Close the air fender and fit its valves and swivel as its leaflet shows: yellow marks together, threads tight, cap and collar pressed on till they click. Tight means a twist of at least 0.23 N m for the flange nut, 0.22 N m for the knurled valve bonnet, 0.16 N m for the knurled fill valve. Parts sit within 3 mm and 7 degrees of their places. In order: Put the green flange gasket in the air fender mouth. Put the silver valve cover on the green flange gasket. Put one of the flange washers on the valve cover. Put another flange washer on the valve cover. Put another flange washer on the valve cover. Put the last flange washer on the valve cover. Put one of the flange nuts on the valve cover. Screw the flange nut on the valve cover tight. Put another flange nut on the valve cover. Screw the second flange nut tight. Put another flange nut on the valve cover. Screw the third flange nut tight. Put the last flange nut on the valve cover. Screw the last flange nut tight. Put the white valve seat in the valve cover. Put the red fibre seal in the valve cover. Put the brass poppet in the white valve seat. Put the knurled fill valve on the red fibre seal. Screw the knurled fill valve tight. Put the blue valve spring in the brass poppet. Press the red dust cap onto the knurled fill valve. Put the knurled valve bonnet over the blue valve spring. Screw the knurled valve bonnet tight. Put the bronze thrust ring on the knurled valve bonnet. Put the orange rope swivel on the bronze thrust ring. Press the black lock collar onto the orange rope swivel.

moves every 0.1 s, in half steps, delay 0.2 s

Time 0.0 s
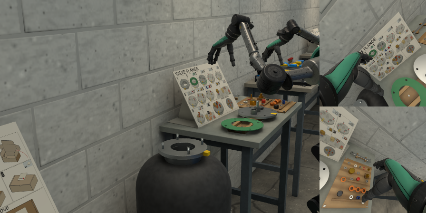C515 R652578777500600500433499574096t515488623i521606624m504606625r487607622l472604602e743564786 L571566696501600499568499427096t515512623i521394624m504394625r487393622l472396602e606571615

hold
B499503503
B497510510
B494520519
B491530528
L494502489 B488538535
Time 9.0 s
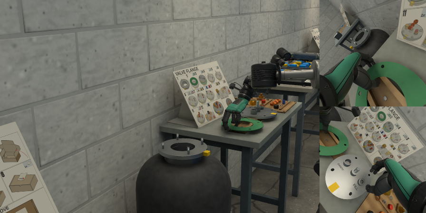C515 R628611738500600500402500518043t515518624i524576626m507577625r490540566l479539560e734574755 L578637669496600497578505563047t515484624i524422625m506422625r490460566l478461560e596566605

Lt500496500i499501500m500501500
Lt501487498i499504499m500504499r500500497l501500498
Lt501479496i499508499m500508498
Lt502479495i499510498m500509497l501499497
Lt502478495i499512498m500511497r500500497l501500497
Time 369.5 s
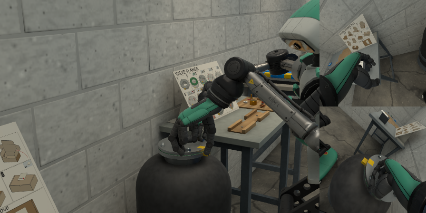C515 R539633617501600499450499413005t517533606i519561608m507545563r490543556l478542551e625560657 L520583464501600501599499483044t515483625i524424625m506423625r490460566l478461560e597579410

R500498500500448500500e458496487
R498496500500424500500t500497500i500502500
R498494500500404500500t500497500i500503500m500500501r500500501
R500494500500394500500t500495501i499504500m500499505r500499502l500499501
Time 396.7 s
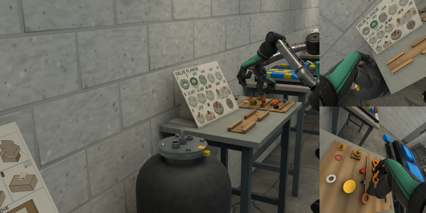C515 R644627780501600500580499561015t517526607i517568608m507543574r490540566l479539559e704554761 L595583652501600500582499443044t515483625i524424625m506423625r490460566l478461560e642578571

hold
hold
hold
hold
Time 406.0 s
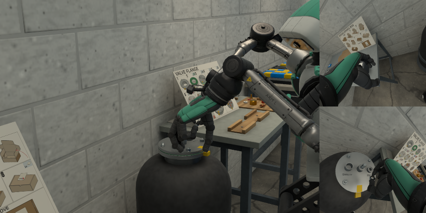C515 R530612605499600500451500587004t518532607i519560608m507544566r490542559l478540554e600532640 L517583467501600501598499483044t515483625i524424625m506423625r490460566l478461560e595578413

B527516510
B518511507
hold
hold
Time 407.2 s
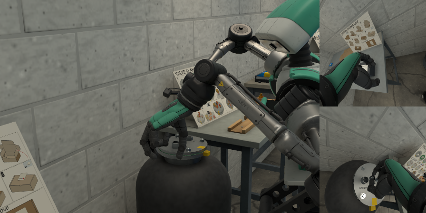C515 R511613598500600500448500585004t518532607i519560608m507544566r490542559l478540554e578532635 L503583459501600501599499486044t515483625i524424625m506423625r490460566l478461560e582578408

R496500501
R484500511
R469502522
R450506537500502500500
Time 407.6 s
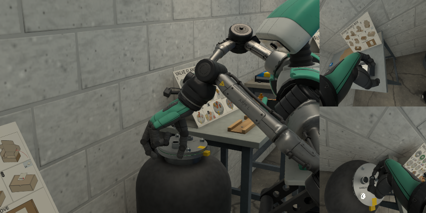C515 R511613598500600500448500585004t518532607i519560608m507544566r490542559l478540554e578532635 L503583459501600501599499486044t515483625i524424625m506423625r490460566l478461560e582578408

R440514545
R450534537i500496498m500500501r500500501
R471554521t500503499m500501500
R488560508i500495497m500501499r500500499l501501499
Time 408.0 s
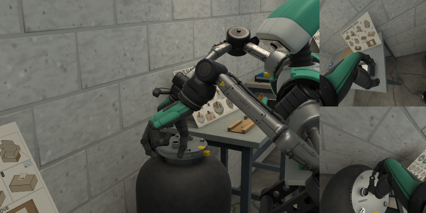C515 R501615606500600500449500586004t518532607i519560608m507544566r490542559l478540554e576535635 L503583459501600501599499486044t515483625i524424625m506423625r490460566l478461560e582578408

R498552502t500504498i501495497m500501498r499501498
R500536500m500500498l500501498
R500522500t500503499i501497499l500500499
R500510500m500499501l500500501e499516506
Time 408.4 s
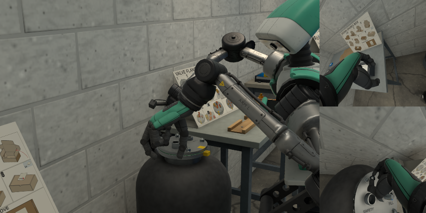C515 R498626608500600500448500586005t518532607i518560608m507545565r490542558l479541553e573541634 L503583459501600501599499486044t515483625i524424625m506423625r490460566l478461560e582578408

R502506498r500499501e498522508
Rt500503498m500500502
R500502500
hold
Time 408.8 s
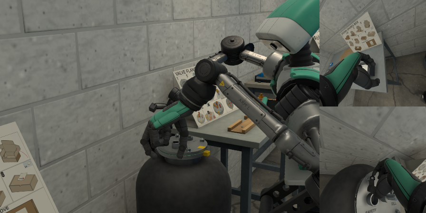C515 R498628608500600500448500586005t518532607i519559608m507544566r490542558l478541553e572544635 L503583459501600501599499486044t515483625i524424625m506423625r490460566l478461560e582578408

hold
hold
R504506503502502500500
R503512505
R504516503
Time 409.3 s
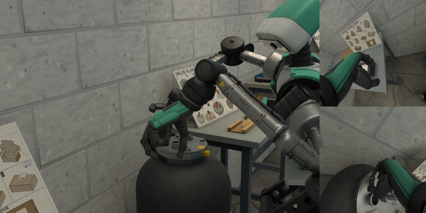C515 R498629608500600500448500586005t518532607i519560608m507544566r490542558l478541553e572545635 L503583459501600501599499486044t515483625i524424625m506423625r490460566l478461560e582578408

R500514500
R500512500i500496498r500500501l501499500
R500508500t500503498m500500499r500501500l501500500
Rt501504498i501495497m500500498r500501499l500500499
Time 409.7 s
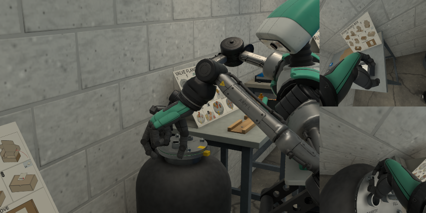C515 R499631608499600501449499586005t518532606i519560608m507544566r490542558l478541553e571546635 L503583459501600501599499486044t515483625i524424625m506423625r490460566l478461560e582578408

Ri501494497r500501498l500501498
R502506500500508500500t501505498i501493497m500500498r500501498
R500504500500542500500
R500502498500580498500r500500499l500500499
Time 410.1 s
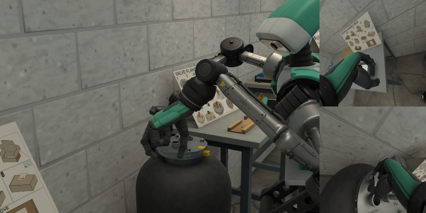C515 R499631608499600501449499586005t518532606i518561608m507544565r490542558l478541553e571546635 L503583459501600501599499486044t515483625i524424625m506423625r490460566l478461560e582578408

R499502496500602498500m500501499r500500499
R499502496500608500500
R500502498500608500500
R502502500500608498500t501506498i501496499
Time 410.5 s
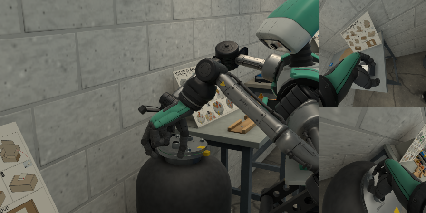C515 R499631608500600501494499600005t518532607i518560608m507545563r490543556l478542551e564550628 L503583459501600501599499486044t515483625i524424625m506423625r490460566l478461560e582578408

R502502500500606498500t500502500i500500501m500499501r500500501l501500501
R500502500500606500500t500501500m500499502r500499502
R500502500500606500500t500501500i500500501m500499503l501499502
R500502498500606500500t500502500i500498500r500499502
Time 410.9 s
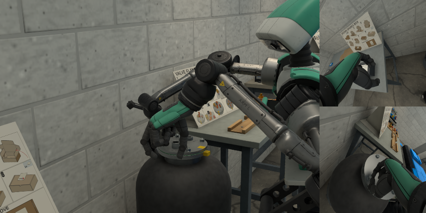C515 R499631608500600501564499577000t518537605i519554605m507545563r490543556l478542551e556558617 L503583459501600501599499486044t515483625i524424625m506423625r490460566l478461560e582578408

R500502498500606500500m500500502l500499502
R502504500500608500500
R502504500500608500500t500503499
R502504500498606500500
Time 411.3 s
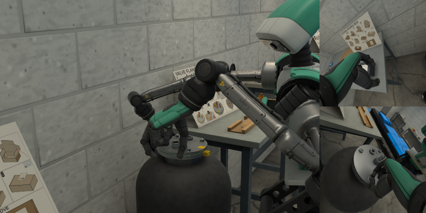C515 R499631608500600501599500512000t518537605i519554606m507544566r490542559l478540553e553566610 L503583459501600501599499486044t515483625i524424625m506423625r490460566l478461560e582578408

R500504500498606500500
R500504502500606500500e548496589
R500504502500608500500
R500504502500608502500
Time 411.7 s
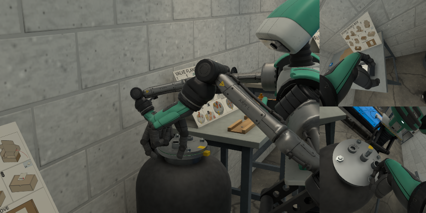C515 R499631608501600500580500440000t518537605i519554606m507544566r490542559l478540554e556570617 L503583459501600501599499486044t515483625i524424625m506423625r490460566l478461560e582578408

R500504502498608502500t501504499i501497499
R502504502498608502500i501496499m500500499r500501499l501501499
R502504500500608502500e589480575
R502504500500600502500t501505498m500500497r500501498l500501498
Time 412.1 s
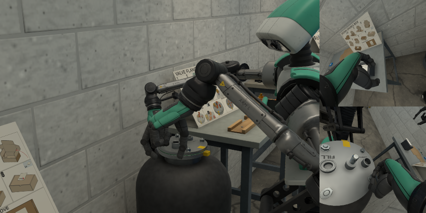C515 R498631608501600501517501401000t518537605i519554606m507544567r490542559l478540554e571568637 L503583459501600501599499486044t515483625i524424625m506423625r490460566l478461560e582578408

R502504498498564502500
R502504498498526502500
Rt501506498i501495497m500501499r500501499l500500499
hold
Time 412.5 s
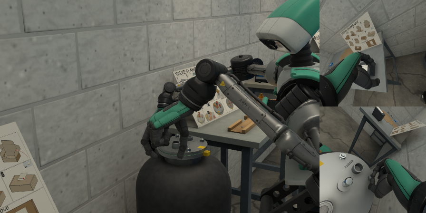C515 R498631608500600500454500411000t518537605i520554607m507544564r490543557l478541552e585564648 L504583459501600501599499486044t515483625i524424625m506423625r490460566l478461560e582578408

Rt500504498i500496498r500500499
R502504498500494500500t500501499i500499499m500499500r500499500
R502504500500486500500t500499500i500501500l500500501
R500504500500468500500t500498500
